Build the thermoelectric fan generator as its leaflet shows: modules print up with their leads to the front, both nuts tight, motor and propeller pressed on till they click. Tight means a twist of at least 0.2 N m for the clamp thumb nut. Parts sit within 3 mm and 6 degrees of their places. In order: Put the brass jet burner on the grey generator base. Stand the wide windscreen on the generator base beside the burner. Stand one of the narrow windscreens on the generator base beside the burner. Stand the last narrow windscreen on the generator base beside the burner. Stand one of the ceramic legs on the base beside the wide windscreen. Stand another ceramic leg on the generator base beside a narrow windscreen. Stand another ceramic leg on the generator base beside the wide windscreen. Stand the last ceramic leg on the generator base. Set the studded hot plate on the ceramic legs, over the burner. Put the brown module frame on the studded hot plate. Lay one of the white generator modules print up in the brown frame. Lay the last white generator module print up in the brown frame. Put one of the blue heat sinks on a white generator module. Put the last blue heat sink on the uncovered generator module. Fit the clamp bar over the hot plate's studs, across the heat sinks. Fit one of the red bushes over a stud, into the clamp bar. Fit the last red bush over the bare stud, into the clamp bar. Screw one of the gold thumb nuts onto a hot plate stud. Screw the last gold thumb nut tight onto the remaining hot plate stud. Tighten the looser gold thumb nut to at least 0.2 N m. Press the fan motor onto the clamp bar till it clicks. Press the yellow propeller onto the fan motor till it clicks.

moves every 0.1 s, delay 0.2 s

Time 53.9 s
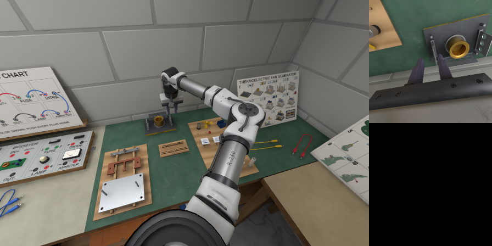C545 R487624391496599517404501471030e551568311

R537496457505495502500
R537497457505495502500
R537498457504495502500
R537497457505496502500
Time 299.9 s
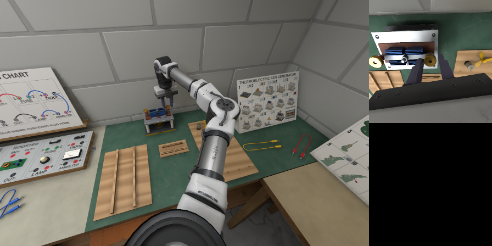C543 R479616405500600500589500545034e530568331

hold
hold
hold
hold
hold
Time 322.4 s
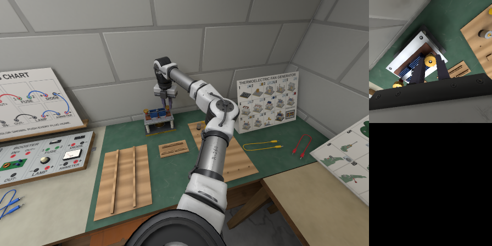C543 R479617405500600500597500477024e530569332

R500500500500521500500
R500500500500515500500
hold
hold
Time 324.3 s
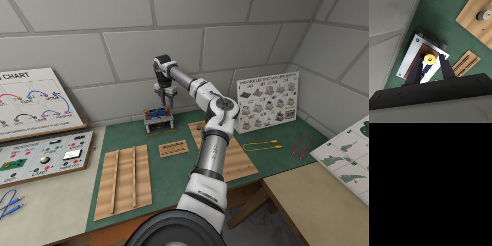C543 R479613404500600500587500451038e529566331

R480487495500482500500
R478491494500478500500
R476496493500475500500
R476498493500474500500
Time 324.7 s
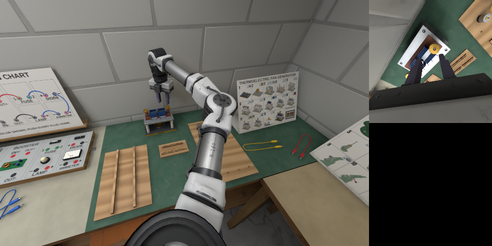C543 R473607403500600500595500469038e525564332

R476499493500474500500
R476500493500474500500
R477502493500474500500
R477504493499475500500
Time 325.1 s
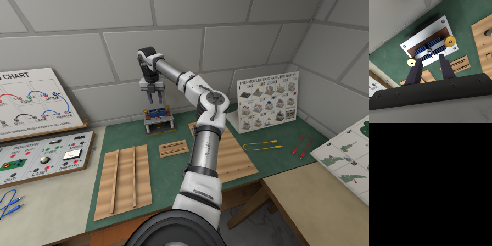C543 R463606400500600500600500505038e520564334

R478507494499476500500
R481510495500477500500
R487512497500481500500
R492512498500485500500
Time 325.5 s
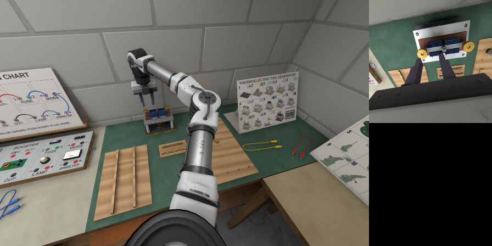C543 R453608397500600500592500540038e515565335

R496510499500491500500
R499508500
R500504500
hold
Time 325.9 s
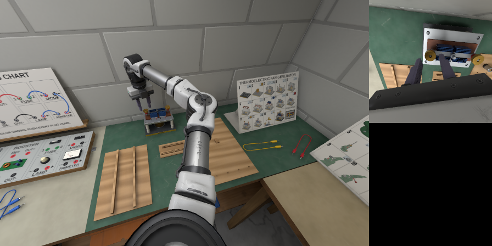C543 R450613397500600500583500556038e514567336

R500500500
hold
R500501500
R500503500
R500506501500499500500
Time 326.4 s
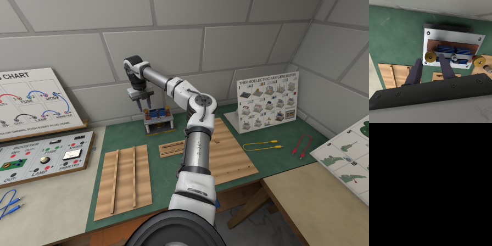C543 R450613397500600500583500556038e514568336

R500508501
R500509501
R500506501
R500503501
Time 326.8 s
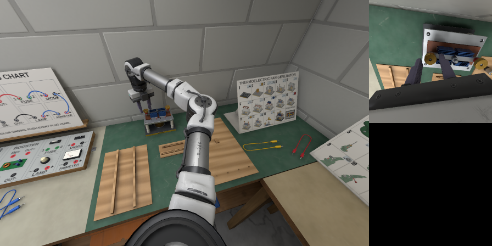C543 R450616397500600500582500557038e515569336

hold
R500501500
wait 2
R500500500500500500475
hold
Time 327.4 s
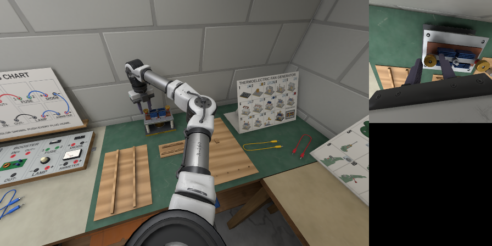C543 R450617397500600500582500557038e514569336

hold
hold
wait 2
R500500500500504500500
R500500500500523500500
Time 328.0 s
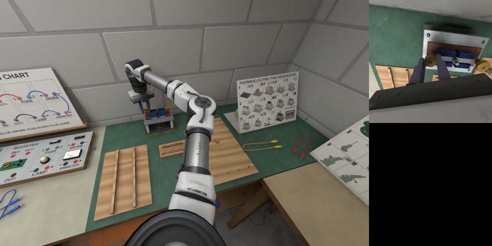C543 R450617397500600500582500557025e514569336

R501500500500541500500
R501500500501541500500
R501500500501532500500
R501500500500527500500
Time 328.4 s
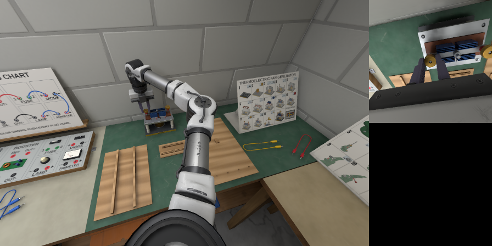C543 R450617397500600500599500517024e515569336

R500500500500524500500
R500500500500518500500
R500500500500513500500
R501500500500510500500
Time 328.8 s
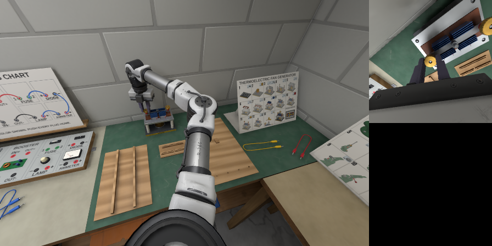C543 R450617397500600500599500484024e515569336

R501500500500508500500
R501500500500508500500
R500500500500508500500
R500500500500509500500e499504501
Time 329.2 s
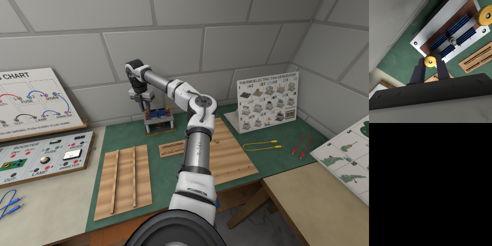C543 R450617397500600500595500470024e515568336

R500500500500509500500
R501500500500509500500
R501500499500508500500
R501500499500508500500
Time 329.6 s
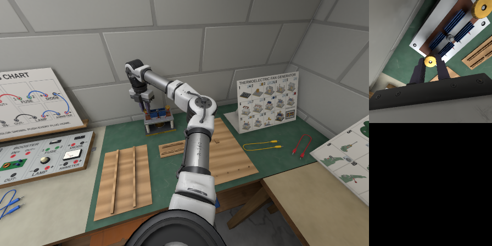C543 R449616396500600500592500461024e514568335

R500500500500510500500
R500500500500515500500
R500500500500521500500
R501500500500525500500
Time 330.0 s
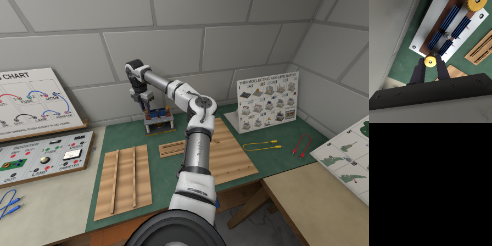C543 R450617397500600500584500447024e515569336

R501500500500525500500
R501500499500519500500
R500500499500512500500
R500500500500509500500
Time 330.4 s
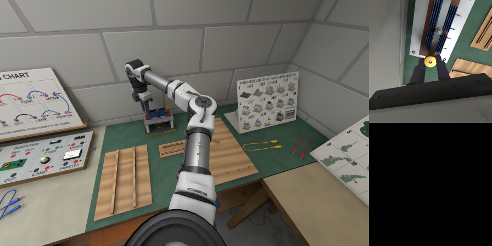C543 R450617397500600500563500423024e515569336

R500500500500509500500
R500500500500509500500
R501500499500508500500
R501500499500508500500
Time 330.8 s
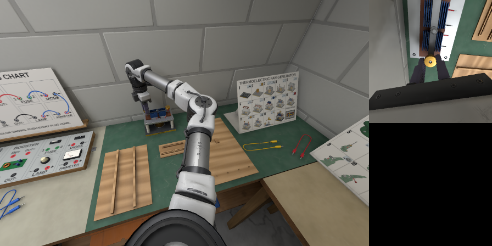C543 R450617397500600500553500415024e515569336

R501500500500509500500
R500500500500509500500
R500500500500509500500
R500500500500509500500
